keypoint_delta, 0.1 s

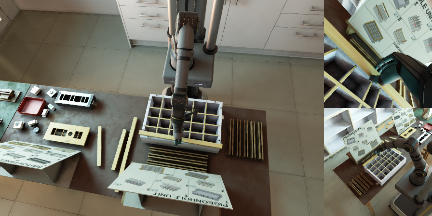R 7 963 338, 0 100 1, -18 1 -98, 15, tips 14 25 104, 18 53 105, 4 53 105. Base. Camera 1079, -7 88 47, 100 8 0

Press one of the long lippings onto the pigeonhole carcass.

R500501500498501484504500513t501512497i499493498m500496499 B500500500
